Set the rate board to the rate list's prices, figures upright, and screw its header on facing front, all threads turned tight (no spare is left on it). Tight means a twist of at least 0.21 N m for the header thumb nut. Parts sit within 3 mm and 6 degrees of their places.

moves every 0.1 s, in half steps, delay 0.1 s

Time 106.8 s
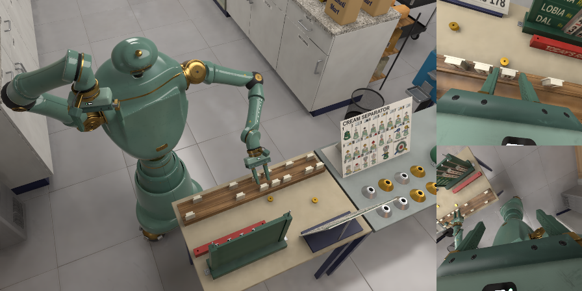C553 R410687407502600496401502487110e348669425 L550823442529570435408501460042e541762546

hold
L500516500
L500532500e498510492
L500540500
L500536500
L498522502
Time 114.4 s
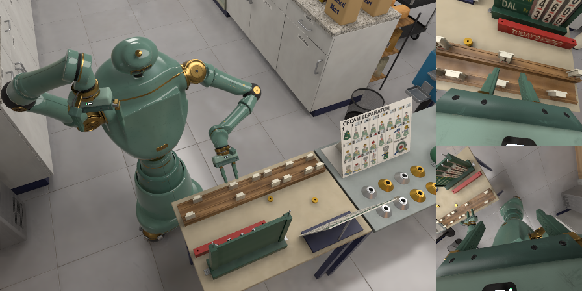C553 R410687407502600496401502487110e348669425 L514819442529570434408500460042e538771535

L505544522e494504518
L500528506
L500514500
L500506500
hold
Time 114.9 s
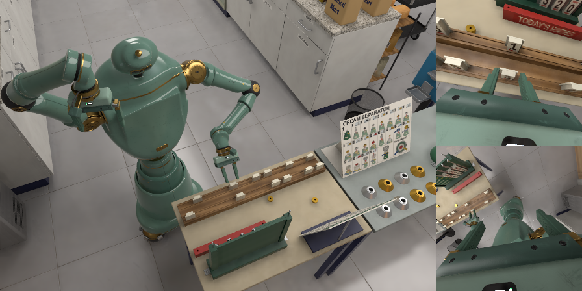C553 R410687407502600496401502487110e348668425 L515828447529570435408500460042e537771541

hold
hold
L500516502
L500532502
L498538502
L498534500
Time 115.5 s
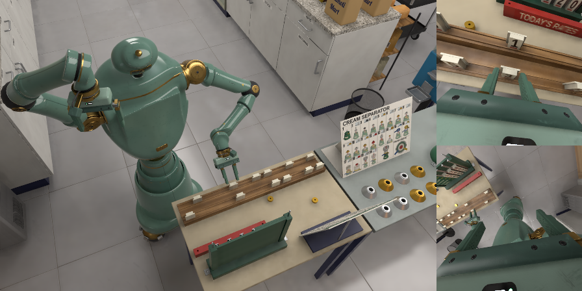C553 R410687407502600496401502487110e348669425 L515830447529570435408501460042e537772541

L498522500
hold
hold
L500498502500500500477
hold
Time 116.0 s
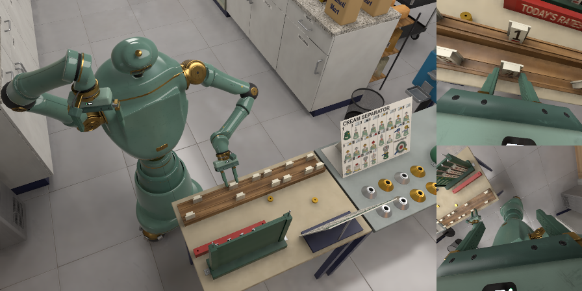C553 R410687407502600496401502487110e348668425 L514837447529570435408501460042e535775540

hold
hold
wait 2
L500480500
L500458496
L503432474e515480480
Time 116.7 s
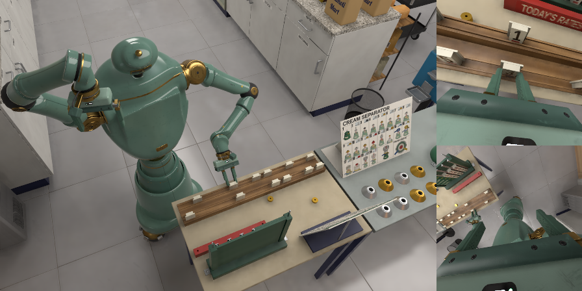C553 R410687407502600496401502487110e348669425 L514835447529570435408500460030e536774541

L505414446e517480456
L508412422e512486434
L508418410e506490420
L509420404e504488414
L509420406
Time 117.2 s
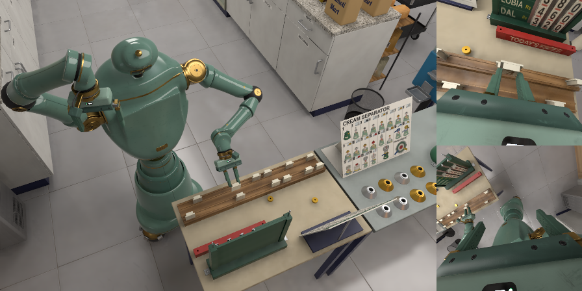C553 R410687407502600496401502487110e348669425 L516814431529570435408500460030e539770528

L507418404
L509418404
L509420406
L509420406
L509420406
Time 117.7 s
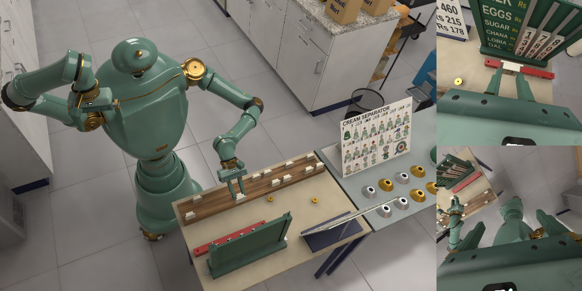C553 R410687407502600496401502487110e349669425 L520792404528571435408500460030e537763503

L509422404e470450417
L509432404e464450421
L509448406
L508474416
L508492430
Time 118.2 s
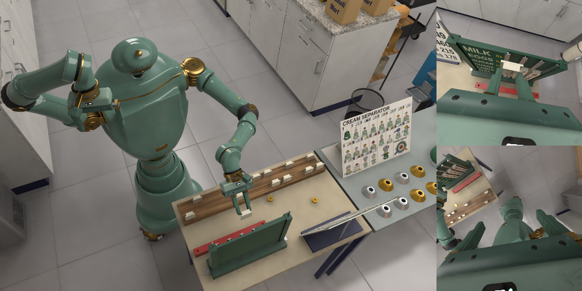C553 R410687407502600496401501487110e348669425 L522774377528571436408500460030e528751480

L507506462
L504512488
hold
L500504502
hold
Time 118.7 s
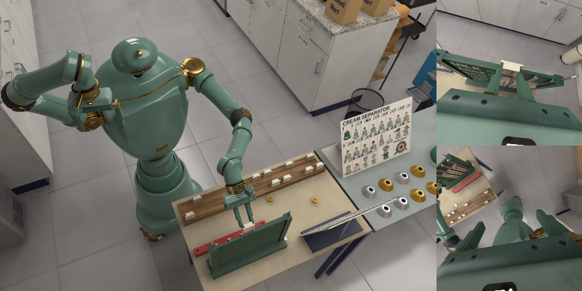C553 R410687407502600496401502487110e348669425 L524775368528571435408500460030e521749473

hold
hold
hold
hold
L500510500
L500522500
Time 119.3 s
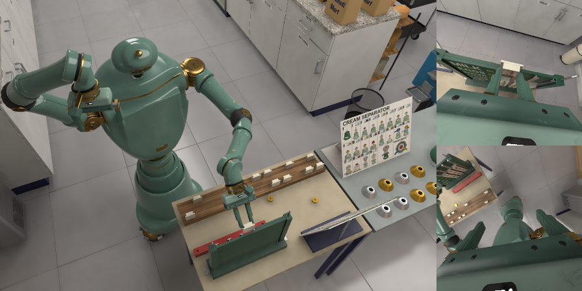C553 R410687407502600496401502487110e348669425 L524776368528571435408500460030e521749473

L498536500
L500548502
L500564502
L500574502
L500558502
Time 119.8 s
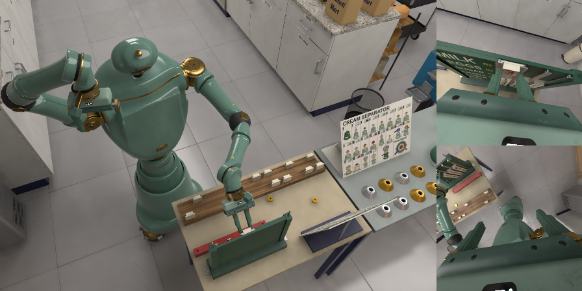C553 R410687407502600496401502487110e348669425 L523789367528571435408500460030e520755474

L498536502
L500516502
L500504502500500500512
hold
hold
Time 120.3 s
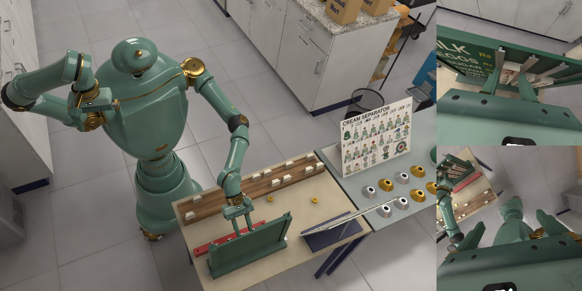C553 R410687407502600496401502487110e348669425 L523796368528571435408500460039e519760475

hold
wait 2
L494504518e514502516
L495512540e529512533
L510520570e546522561
L531524593e558524584
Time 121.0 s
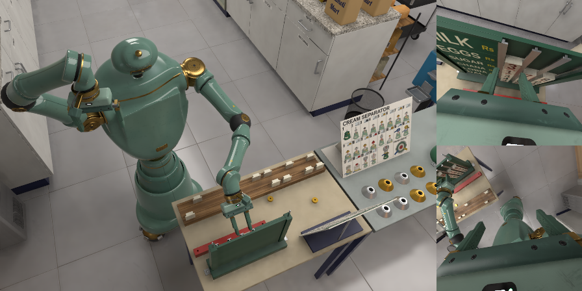C553 R410687407502600496401502487110e348669425 L523798372529570435408500460042e522761478

L549524603e561516598
L561524604
L567522604
L567520604
L565520604
